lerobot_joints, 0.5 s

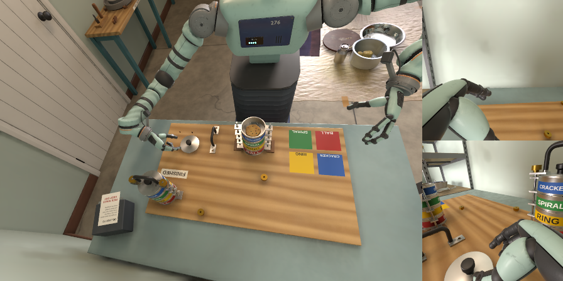R joints 29 46 7 74 136 -110 21, 489 -333 66, -38 66 -65, 87 50 0, 27, tips 12 12 105, 13 66 106, 5 37 63. L joints 39 110 -35 128 88 -16 86, 481 265 246, 20 -74 -64, -97 -22 -4, 81, tips 13 16 100, 17 -93 103, 3 -95 102. Torso joints 208. Base. Camera 835 16 775, -44 -25 -86, -17 97 -19
{"right_j1.pos": 29.3, "right_j2.pos": 46.5, "right_j3.pos": 6.7, "right_j4.pos": 73.7, "right_j5.pos": 135.6, "right_j6.pos": -109.6, "right_j7.pos": 21.4, "right_grip.pos": 34, "right_thumb_x.pos": 12.4, "right_thumb_y.pos": 11.7, "right_thumb_z.pos": 104.5, "right_index_x.pos": 12.9, "right_index_y.pos": 66.4, "right_index_z.pos": 105.6, "right_middle_x.pos": 5.2, "right_middle_y.pos": 36.7, "right_middle_z.pos": 62.5, "left_j1.pos": 39.3, "left_j2.pos": 110.5, "left_j3.pos": -35.2, "left_j4.pos": 128.1, "left_j5.pos": 87.6, "left_j6.pos": -15.9, "left_j7.pos": 86.1, "left_grip.pos": 100, "left_thumb_x.pos": 12.7, "left_thumb_y.pos": 16.2, "left_thumb_z.pos": 100.0, "left_index_x.pos": 17.2, "left_index_y.pos": -92.5, "left_index_z.pos": 102.8, "left_middle_x.pos": 3.2, "left_middle_y.pos": -95.3, "left_middle_z.pos": 102.4, "t1.pos": 207.7, "forward.pos": 0.0, "left.pos": 0.0, "turn_left.pos": 0.0}

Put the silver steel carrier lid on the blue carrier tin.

{"right_j1.pos": 24.9, "right_j2.pos": 42.8, "right_j3.pos": 6.5, "right_j4.pos": 79.7, "right_j5.pos": 130.8, "right_j6.pos": -105.3, "right_j7.pos": 20.5, "right_grip.pos": 34, "right_thumb_x.pos": 12.2, "right_thumb_y.pos": 11.0, "right_thumb_z.pos": 104.5, "right_index_x.pos": 13.0, "right_index_y.pos": 66.6, "right_index_z.pos": 105.6, "right_middle_x.pos": 5.2, "right_middle_y.pos": 36.6, "right_middle_z.pos": 63.1, "left_j1.pos": 39.3, "left_j2.pos": 110.5, "left_j3.pos": -35.2, "left_j4.pos": 128.1, "left_j5.pos": 87.4, "left_j6.pos": -15.9, "left_j7.pos": 86.2, "left_grip.pos": 100, "left_thumb_x.pos": 12.4, "left_thumb_y.pos": 17.2, "left_thumb_z.pos": 99.7, "left_index_x.pos": 17.5, "left_index_y.pos": -95.6, "left_index_z.pos": 101.2, "left_middle_x.pos": 3.2, "left_middle_y.pos": -95.4, "left_middle_z.pos": 102.3, "t1.pos": 207.7, "forward.pos": 0.0, "left.pos": 0.1, "turn_left.pos": 0.0}
